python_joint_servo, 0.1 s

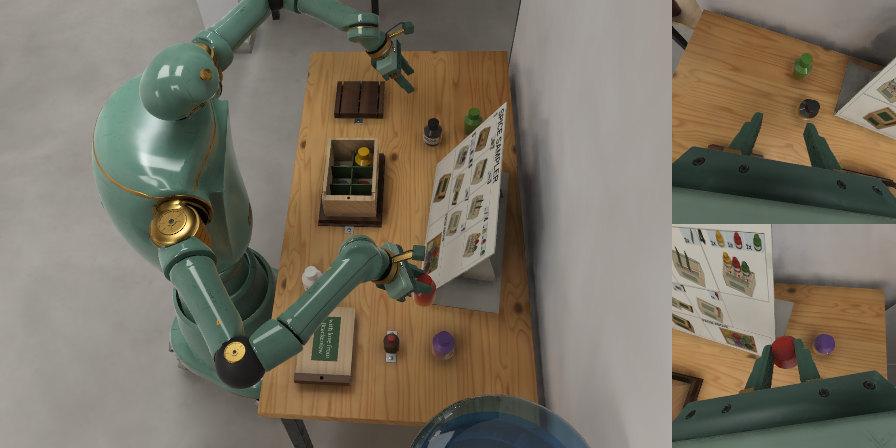R joints 102 70 -91 115 -130 71 18, 558 -312 1038, 61 13 -78, 23 -97 1, 29. L joints 102 60 -92 104 -132 77 22, 597 307 1020, 54 -5 -84, -9 -100 0, 58. Torso joints 302. Base. Camera 441 -973 2264, -4 56 -83, 100 -5 -8
right.servo_j([1.787, 1.218, -1.583, 2.011, -2.274, 1.238, 0.318])
right.gripper.move(0.029)
left.servo_j([1.781, 1.040, -1.605, 1.807, -2.302, 1.349, 0.385])
left.gripper.move(0.058)
torso.move(0.302)
base.move(0.000, 0.000, 0.000)

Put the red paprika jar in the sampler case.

right.servo_j([1.782, 1.172, -1.575, 2.165, -2.379, 1.322, 0.466])
right.gripper.move(0.019)
